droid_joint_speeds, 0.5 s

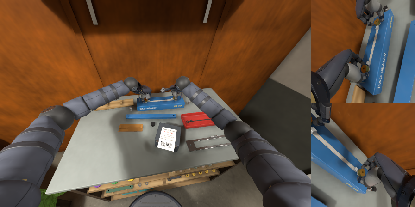R joints 61 20 -52 75 28 -75 26, 705 -137 73, 9 -18 -98, 98 20 5, 17, tips 15 25 124, 16 69 126, 7 44 66, -9 40 58, -22 40 53. L joints 75 25 -78 77 57 -55 12, 682 68 73, 16 11 -98, -77 64 -5, 15, tips 16 -26 125, 15 -69 125, 7 -43 66, -9 -40 58, -22 -40 53. Torso joints 630. Base. Head 0 43. Camera 133 0 547, 73 0 -68, 0 -100 0

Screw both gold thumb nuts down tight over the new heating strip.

[0.11, 0.10, 0.13, -0.48, 1.46, 0.27, -2.32, 0.82, 0.000, 0.000, 0.000, -0.002, 0.000, 0.000, 0.000, 0.000, 0.013, -0.002, 0.002, 0.011, -0.001, 0.000, 0.008, 0.00, -0.50, 0.02, -0.31, -0.76, -1.07, 1.65, 0.81, -0.002, 0.001, 0.000, 0.000, 0.000, 0.000, 0.000, 0.001, 0.011, 0.000, 0.002, 0.013, 0.001, 0.000, 0.012, 0.000, 0.000, 0.000, 0.000, 0.00, 0.00]
